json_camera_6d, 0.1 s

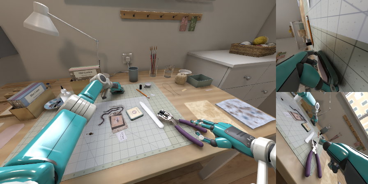R 181 128 245, -12 61 78, -36 -76 54, 16, tips 38 54 55, 15 84 75, 3 75 82, -5 21 46, -12 22 48. L -131 -3 586, -15 33 93, -98 10 -20, 48, tips 9 7 79, 13 -72 78, 4 -30 41, -7 -28 37, -14 -28 33. Camera 330, 0 -84 -55
{"right": {"position": [0.181, 0.128, 0.245], "rotation": [-0.926, 0.212, -0.313, -0.358, -0.761, 0.541], "gripper": 0.016, "thumb": [0.038, 0.054, 0.055], "index": [0.015, 0.084, 0.075], "middle": [0.003, 0.075, 0.082], "ring": [-0.005, 0.021, 0.046], "little": [-0.012, 0.022, 0.048]}, "left": {"position": [-0.131, -0.003, 0.586], "rotation": [0.159, 0.938, -0.307, -0.975, 0.101, -0.195], "gripper": 0.048, "thumb": [0.009, 0.007, 0.079], "index": [0.013, -0.072, 0.078], "middle": [0.004, -0.030, 0.041], "ring": [-0.007, -0.028, 0.037], "little": [-0.014, -0.028, 0.033]}}

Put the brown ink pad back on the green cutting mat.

{"right": {"position": [0.181, 0.128, 0.245], "rotation": [-0.926, 0.212, -0.313, -0.357, -0.762, 0.540], "gripper": 0.016, "thumb": [0.037, 0.054, 0.055], "index": [0.015, 0.084, 0.074], "middle": [0.003, 0.075, 0.082], "ring": [-0.006, 0.021, 0.049], "little": [-0.011, 0.022, 0.045]}, "left": {"position": [-0.131, -0.003, 0.585], "rotation": [0.160, 0.938, -0.308, -0.975, 0.102, -0.196], "gripper": 0.033, "thumb": [0.012, -0.007, 0.079], "index": [0.013, -0.046, 0.077], "middle": [0.004, -0.029, 0.042], "ring": [-0.007, -0.029, 0.037], "little": [-0.014, -0.027, 0.034]}}
